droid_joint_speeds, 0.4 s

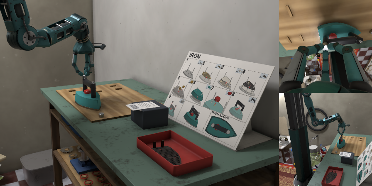R joints -35 5 102 20 -73 150, 373 251 148, -1 0 -100, -41 -91 1, 13, tips 0 -15 152, 13 8 152, -13 7 151. Torso joints 833. Base. Camera 238 -1181 440, 26 93 -26, 96 -27 1

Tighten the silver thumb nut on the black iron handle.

[0.11, 0.08, 0.00, 0.41, -0.32, -0.66, 0.99, 0.000, 0.000, 0.000, -0.003, 0.000, -0.001, 0.001, -0.001, -0.001, 0.000, 0.000, 0.000, 0.000]
